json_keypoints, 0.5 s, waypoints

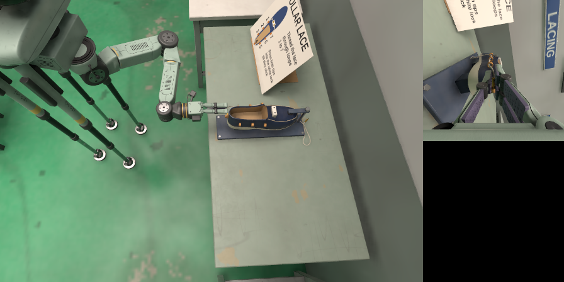R 797 -33 124, 96 27 -1, 8 -22 97, 5. Base. Camera 846 -525 1024, -7 35 -93, 98 20 0
{"arm": {"points": [681.6, -65.1, 125.7, 796.2, -30.0, 112.2, 798.1, -35.5, 136.1]}, "base": [0.0, 0.0, 0.000]}

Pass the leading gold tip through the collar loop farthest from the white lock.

{"arm": {"points": [682.8, -65.2, 123.6, 798.2, -32.1, 113.5, 799.4, -36.7, 132.9]}, "base": [0.1, 0.0, 0.000]}
